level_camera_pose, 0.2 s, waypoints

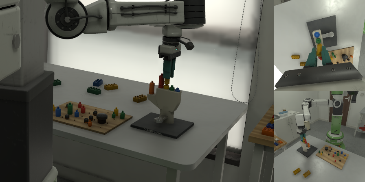R 153 443 1683, 0 100 0, -51 0 -86, 20. Base. Camera 651, 2 29 96, 100 -6 0
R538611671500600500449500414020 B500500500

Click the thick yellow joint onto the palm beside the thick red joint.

R538615670500600500441500420000
